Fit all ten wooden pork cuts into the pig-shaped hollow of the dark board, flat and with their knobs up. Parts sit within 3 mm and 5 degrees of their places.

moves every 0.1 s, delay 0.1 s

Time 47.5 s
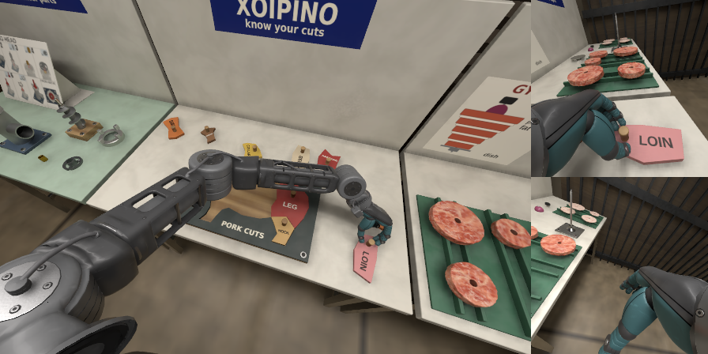C554 R604597205501598520586509450096t515488623i521606624m504606625r487607622e571521122 L580650301499590457400500502028t515476625i524433626m507432626r490460566e466596324 E543555

Lt500495500i500506500m500506500
Lt500495500i500506500m500506500
Lt500495500i500506500m500506500
Lt500495500i500506500m500506500
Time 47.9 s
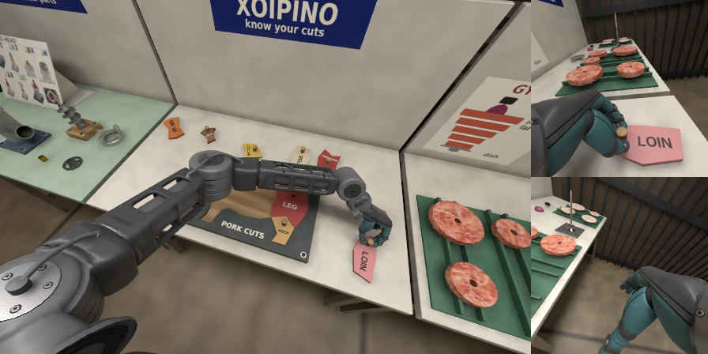C554 R604597205501598520586509450096t515488623i521606624m504606625r487607622e571521122 L580650301499590457400500502015t515470625i524440626m507439626r490460566e466596323 E543555

Lt500499500i499502500m500506500
Lt500495499i499503499m500502499
Lt501489496i498505497m499503497r500499498
Lt501485495i499506497m499504496r500500497
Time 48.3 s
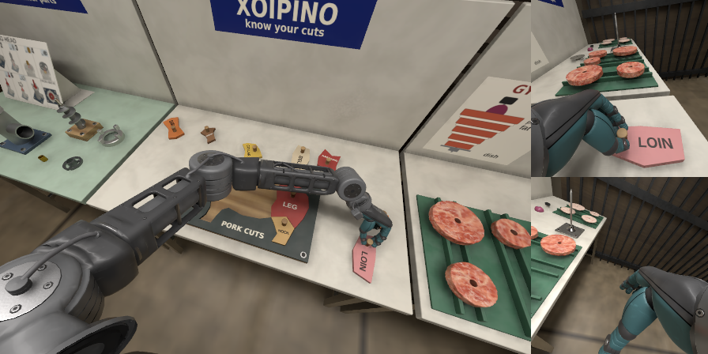C554 R604597205501598520586509450096t515488623i521606624m504606625r487607622e571521122 L580650301499590457400500502011t515470625i524443626m507444626r490460566e466596323 E543555

Lt501489497i499505498m499504498
Lr500500497
Lr500500497
L500499500t501490497i499506498
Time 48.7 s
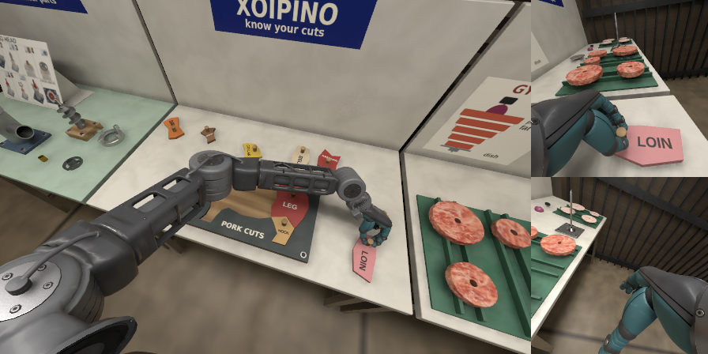C554 R604597205501598520586509450096t515488623i521606624m504606625r487607622e571521122 L580650301499590457400500502009t515467624i524443626m506443625r490460563e466596323 E543555

L500497500m500505498r500500497
L500494501t501489497
L500490501i498506498r500499497
L500486500
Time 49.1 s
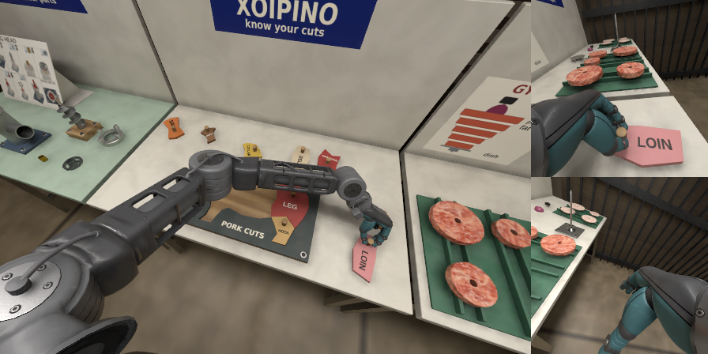C554 R604597205501598520586509450096t515488623i521606624m504606625r487607622e571521122 L579649301499590457400500502009t515467624i524443626m506443625r490460559e466596324 E543555

L500482500
L500481500t501488497i499507498r500499499
L500488501t502487496m500506497
hold
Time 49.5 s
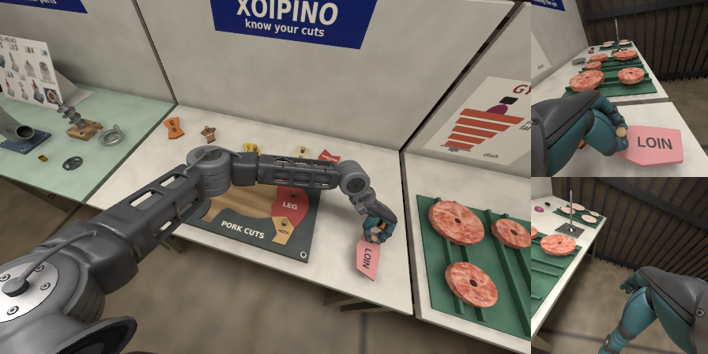C554 R604597205501598520586509450096t515488623i521606624m504606625r487607622e571521122 L579642301499590457400500502009t514467624i524443626m506443625r490458557e466593325 E543555

Lr499499499
Li498507497
L499498500500499500500
L495493503500497500500
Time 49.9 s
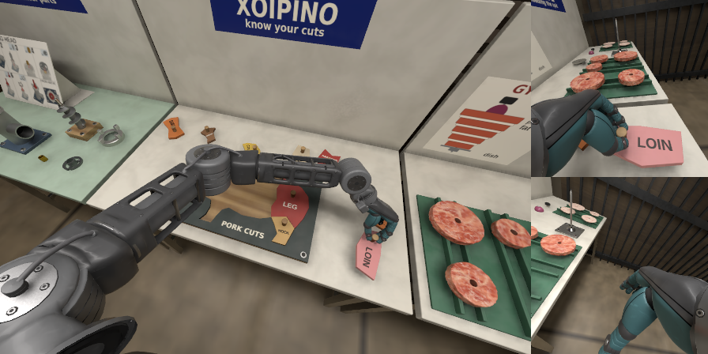C554 R604597205501598520586509450096t515488623i521606624m504606625r487607622e571521122 L579642301499590457400500502009t515467624i524444626m506443625r490457556e466593325 E543555

L488487508500493500500e483489511
L477485516500488500500e469486516
L466486523500483500500e456486518
L458488528499479500500e447487516
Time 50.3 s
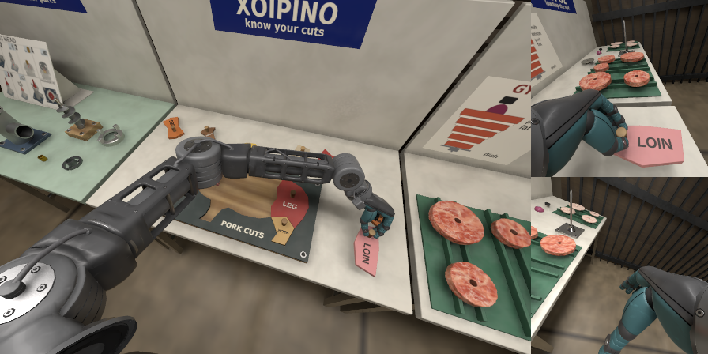C555 R606600201501598520586509450096t515488623i521606624m504606625r487607622e572524118 L576640300503591458400500492009t515467624i524444625m506443625r489457556e460592326 E543555

L453490530499476501500e442487512
L451491531499474501500e442489507
L451493532499474500500e442491502
L450495532499474500500e445491498
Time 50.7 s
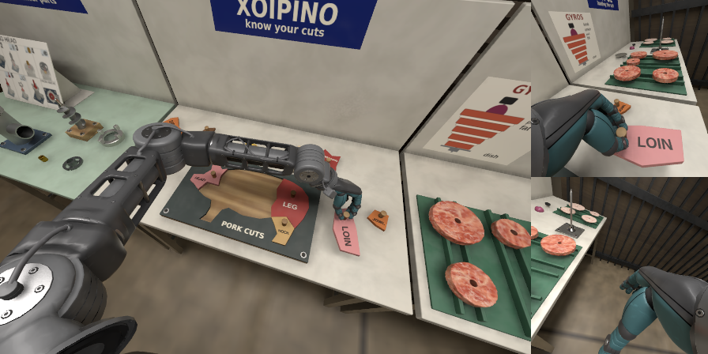C554 R605597205501598520586510450096t515488623i521606624m504606625r487607622e571521121 L556633316517590461409500459009t515467624i524444625m506443625r489457556e435584334 E543555

L450496532499474500500e448491494
L451498531499474500500e452492491
L452498531499474500500
L451500531499474501500
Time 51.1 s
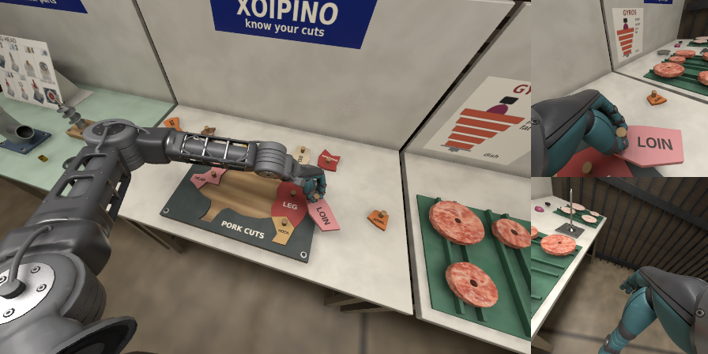C555 R606600201501598520586510450096t515488623i521606624m504606625r487607622e572524117 L535634328533590471434500425009t515467624i524444625m506443625r489457556e409583327 E543555

L451501531500474501500
L452503531500474500500
L452504531500474500500
L452506531499474500500
